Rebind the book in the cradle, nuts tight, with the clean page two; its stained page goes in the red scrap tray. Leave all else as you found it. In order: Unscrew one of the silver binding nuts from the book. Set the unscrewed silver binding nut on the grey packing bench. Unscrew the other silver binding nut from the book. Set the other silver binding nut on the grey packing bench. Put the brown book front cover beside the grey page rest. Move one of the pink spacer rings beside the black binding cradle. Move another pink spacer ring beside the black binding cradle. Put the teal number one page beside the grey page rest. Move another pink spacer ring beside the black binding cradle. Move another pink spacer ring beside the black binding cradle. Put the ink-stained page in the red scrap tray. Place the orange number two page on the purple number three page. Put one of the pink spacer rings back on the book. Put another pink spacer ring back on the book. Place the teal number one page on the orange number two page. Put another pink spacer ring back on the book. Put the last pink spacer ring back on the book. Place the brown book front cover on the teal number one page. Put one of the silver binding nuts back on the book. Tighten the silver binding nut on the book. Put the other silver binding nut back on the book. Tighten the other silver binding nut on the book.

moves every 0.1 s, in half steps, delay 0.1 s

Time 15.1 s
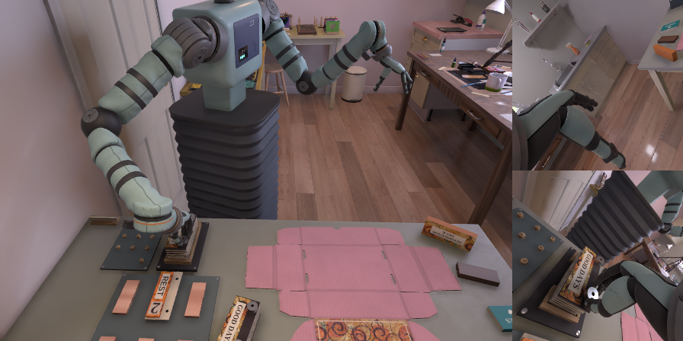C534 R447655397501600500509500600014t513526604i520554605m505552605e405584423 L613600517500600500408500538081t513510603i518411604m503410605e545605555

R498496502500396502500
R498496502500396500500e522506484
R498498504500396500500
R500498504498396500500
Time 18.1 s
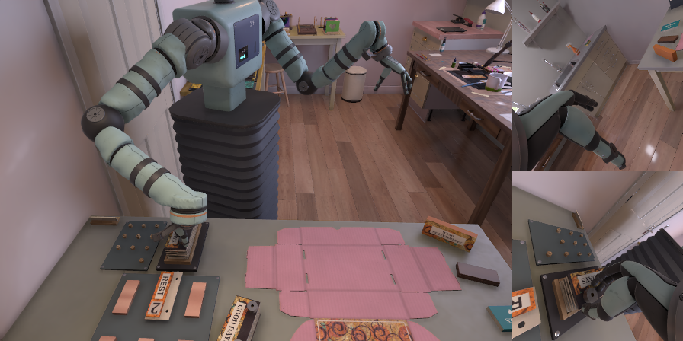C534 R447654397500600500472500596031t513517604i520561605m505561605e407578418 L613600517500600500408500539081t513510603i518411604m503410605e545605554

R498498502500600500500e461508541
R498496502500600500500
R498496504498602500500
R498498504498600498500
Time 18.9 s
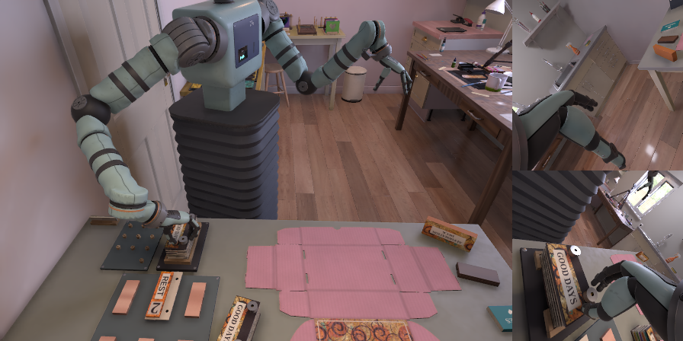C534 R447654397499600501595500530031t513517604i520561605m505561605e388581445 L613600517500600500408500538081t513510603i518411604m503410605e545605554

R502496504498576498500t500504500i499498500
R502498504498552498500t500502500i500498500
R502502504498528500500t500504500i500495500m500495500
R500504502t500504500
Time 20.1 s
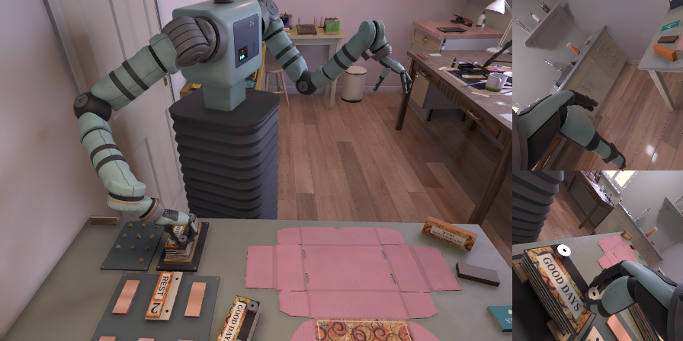C534 R447655397500600500593500536016t513525604i520554605m505553605e391581440 L613600517500600500408500539081t513510603i518411604m503410605e545605554

R502494502500398502500t500510497m500496498
R500494502500398500500t500511497i499493498
R500496502500398500500m500496499
R500496502500398502500m500495499
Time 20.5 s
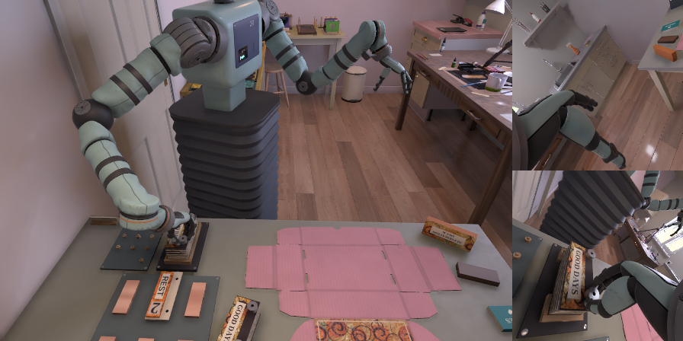C534 R447655397501600500542500591016t513525604i520554605m505553604e401579424 L613600517500600500408500539081t513510603i518411604m503410605e546605554

R500496502498398502500t500511497
R500496502498398502500e537502469
R500496504500398502500
R500496504500398502500
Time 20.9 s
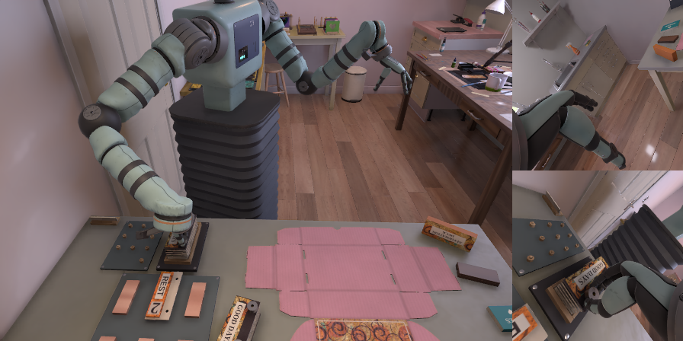C534 R447655397501600500466500594015t513525604i520554605m505553605e409579417 L613600517500600500408500538081t513510603i518411604m503410605e546605554

R500496504498398500500
R500496504498398500500e504514506
R498496502500398500500
R500498504500404500500
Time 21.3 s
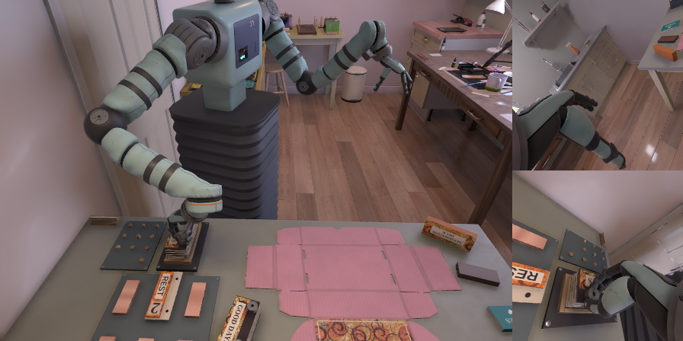C534 R447655397500600500409500542015t513525604i520554605m505553605e410581417 L613600517500600500408500539081t513510603i518411604m503410605e545605554

R500498504498424500500e484518526
R500496502498448500500t500509498i500495499m500497499
R498496502500474500500t500503500i500498500m500499500
R498498502500492500500t500499500i500501500m500501500
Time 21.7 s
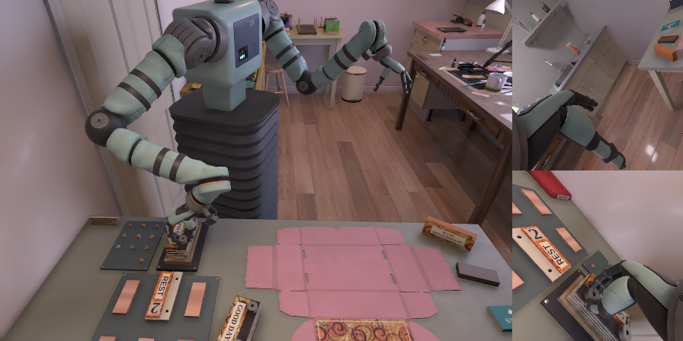C534 R447655398500600500400500492016t513525604i520554605m505553605e407583421 L613600517500600500408500538081t513510603i518411604m503410605e545605555

R500498502t500499500i500502500m500501500
Rt500499500i500502500m500502500
Rt500498500i500503500m500503500
Rt500494500i500505500m500508500
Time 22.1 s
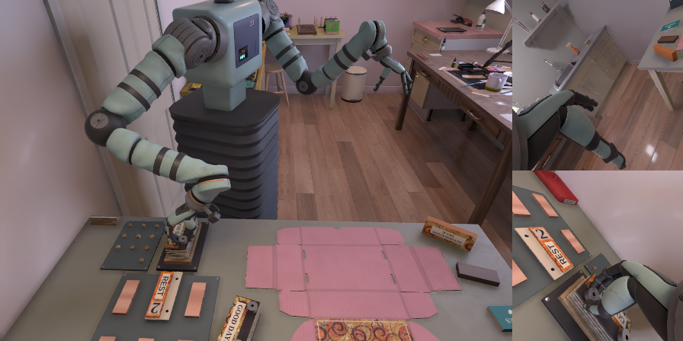C534 R447655397500600500400500491020t513523604i520556605m505555605e407583421 L613600517500600500408500539081t513510603i518411604m503410605e545605554

Ri500505500m500507500
hold
hold
Ri500501500
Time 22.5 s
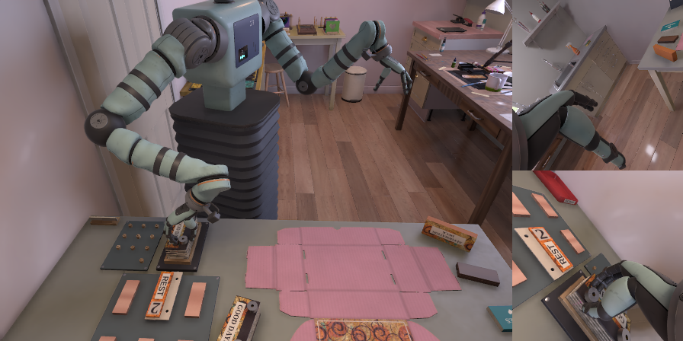C534 R447655398500600500400500491032t512517604i520561605m505562605e407583421 L613600517500600500408500539081t513510603i518411604m503410605e545605555

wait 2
R498494502500520500500
R500494504500542500500e512494484
R500494502500568500500
R500496502500590500500
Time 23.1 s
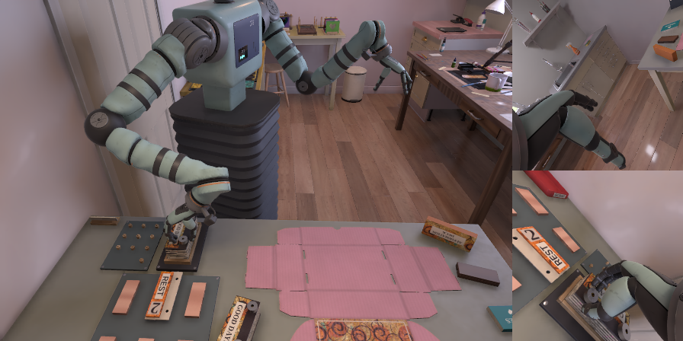C534 R447654398500600500401500513032t512517604i520562605m505562605e409582418 L613600517500600500408500538081t513510603i518411604m503410605e545605554

R500494500500600500500e510484482
R500494502500602500500
R498494502500602500500
R498494502500600498500e482496512
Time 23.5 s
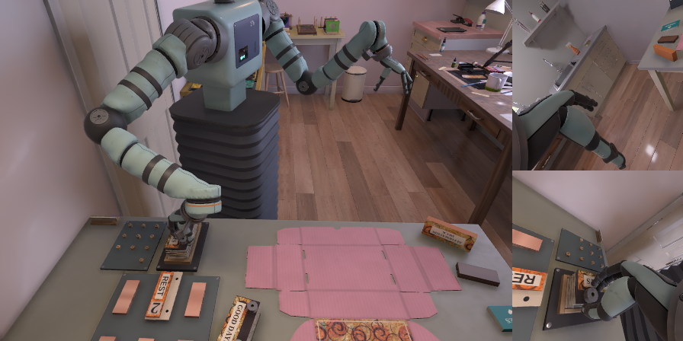C534 R447654398500600500437500578032t512517604i520562605m505562605e409578415 L613600517500600500408500539081t513510603i518411604m503410605e545605554

R498496502500600498500
R498496502500600500500
R498496502500600500500e461508541
R498498502500600500500
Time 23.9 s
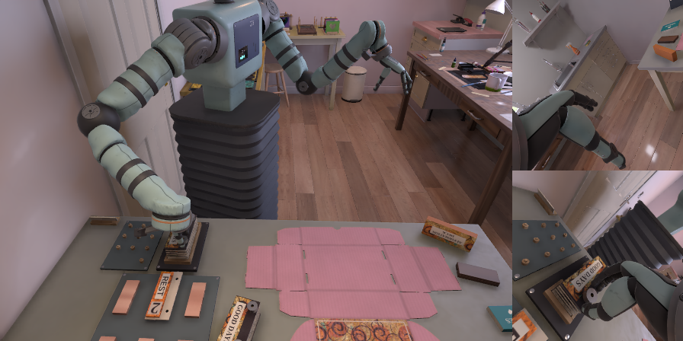C534 R447654397499600500510500600032t512517604i520562605m505562605e402579422 L613600517500600500408500539081t513510603i518411604m503410605e545605554

R498498502500600498500
R498498504498600498500
R498498504498600500500
R498498504500600500500
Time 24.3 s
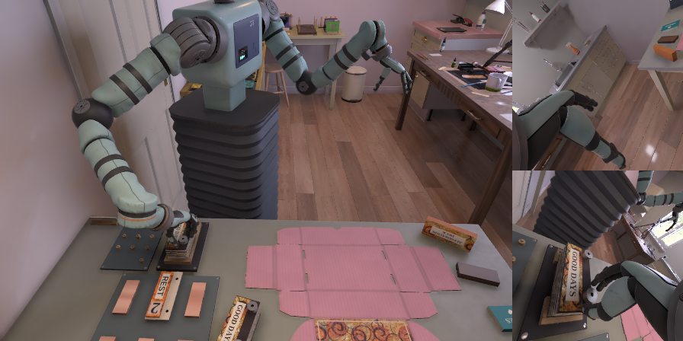C534 R447654397500600500577500564032t512517604i520562605m505562605e393580436 L613600517500600500408500539081t513510603i518411604m503410605e546605554

R498498504500600500500
R500498504498596500500t500502500i500497500m500497500
R500496504498578500500t500504500i500498500
R502496504498554498500t500502500i500498500
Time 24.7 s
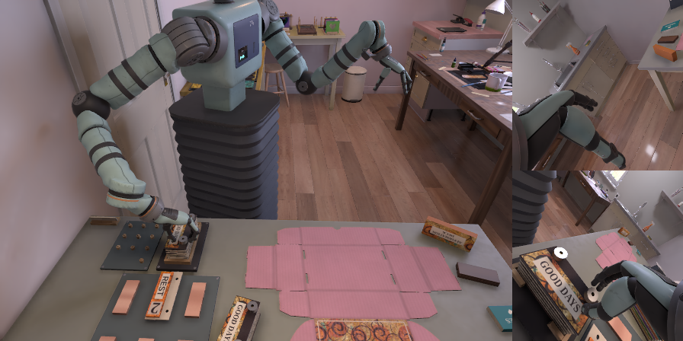C534 R446654397499600501600501495030t513518604i520560605m505561605e386581452 L613600517500600500408500538081t513510603i518411604m503410605e546605554

R502502502498526498500t500505500i500495500m500495500
R502504502498508500500t500504500i500495500m500495500
R502502502t500504500i500495500m500495500
R500498502500496500500t500504500i500495500m500494500
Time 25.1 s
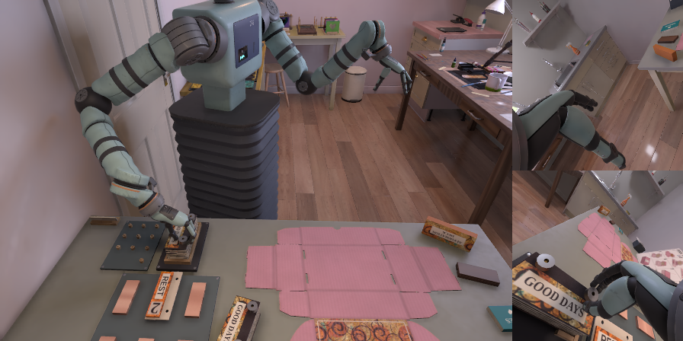C534 R447654397500600500597500477021t513523604i520556605m505556606e386582455 L613600517500600500408500538081t513510603i518411604m503410605e545605554

R500496502500478500500t500504500i500497500m500498500
R500498502500458500500t500501499i500498499m500498499e511504472
R500498502500432500500t500507498i499497499m500497498
R502498502500410500500t501511496i499494498m500494497
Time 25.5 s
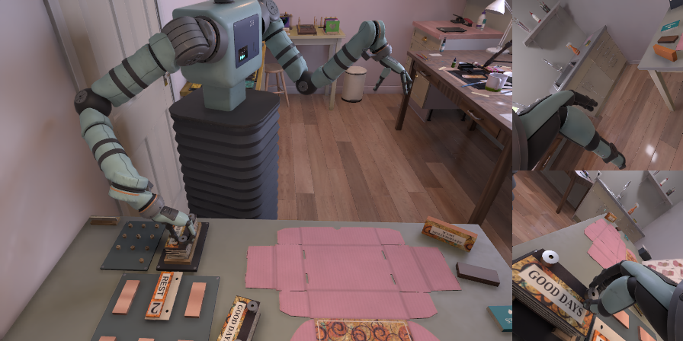C534 R447655397500600500600500500018t513524604i520554605m505554606e388582448 L613600517500600500408500539081t513510603i518411604m503410605e545605554

R502496502500400500500t501513496i499494498m500494497
R502496500500398502500i499493498m500493497
R502496500500396502500
R502496502500398500500t500512497
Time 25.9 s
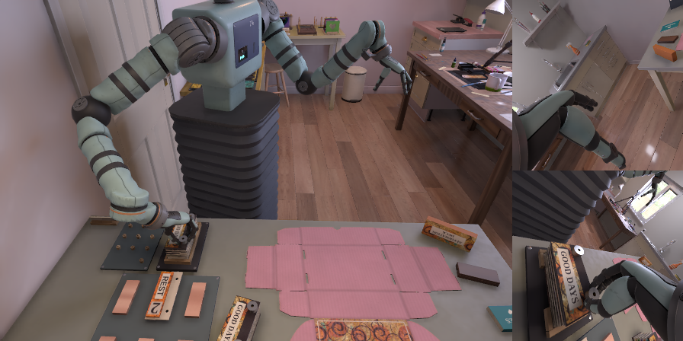C534 R447655397500600500573500568015t514525604i520553605m505553605e396580431 L613600517500600500408500539081t513510603i518411604m503410605e545605554

R500496504500398500500
R500496504500398502500
R500496502500398502500
R500496502498396502500
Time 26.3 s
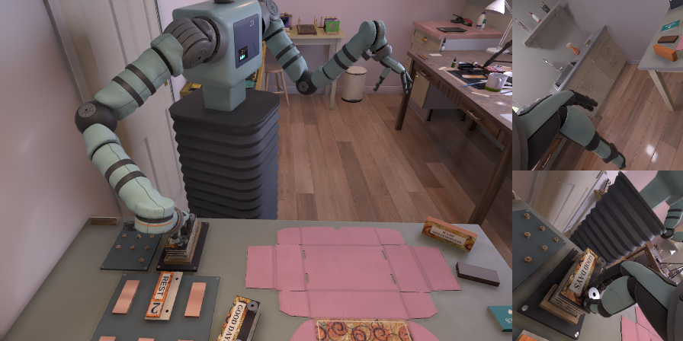C534 R447655397501600500504500600015t514525604i520553605m506553605e405578419 L613600517500600500408500538081t513510603i518411604m503410605e545605554

R500496504498398502500e530506479
R500496504500398500500
R500496504500398500500
R500496504500398500500
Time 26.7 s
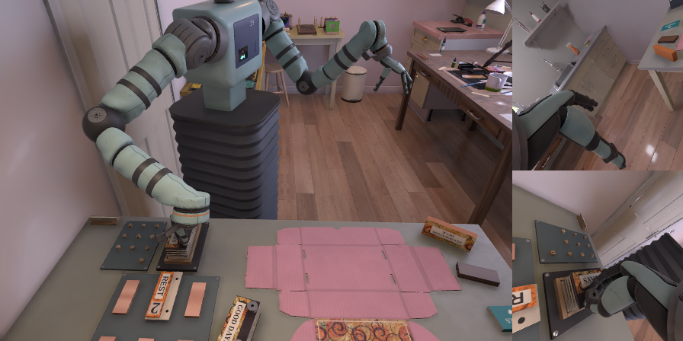C534 R447655397500600500432500574015t514525604i520553605m506553605e410579415 L613600517500600500408500538081t513510603i518411604m503410605e545605555

R498496504500400500500e494516514
R498498504498404500500
R498498504498424500500
R500496504500448500500t499509498i499496499m500495499
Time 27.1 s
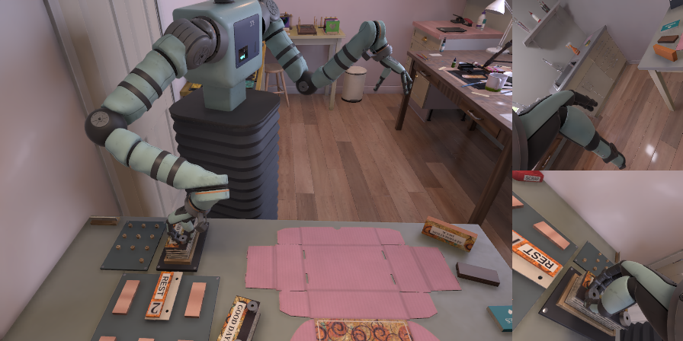C534 R447655398500600500400500508015t514525604i520553605m506553605e408582419 L613600517500600500408500538081t513510603i518411604m503410605e545605554

R500496504500474500500t500503499i500499499m500498499e492510516
Rt500499500i500501500m500501500
R498498502t500499500i500501500
R498498502500500500500t500498500i500502500m500502500
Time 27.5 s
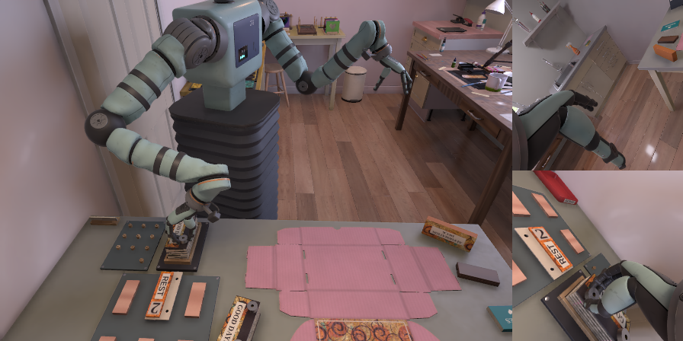C534 R447654398500600500400500491018t514523604i520554605m506554605e407584421 L613600517500600500408500539081t513510603i518411604m503410605e545605555

Rt500498500i500502500m500502500
Rt500494500i500506500m500506500
Ri500506500m500506500
Rt499496500
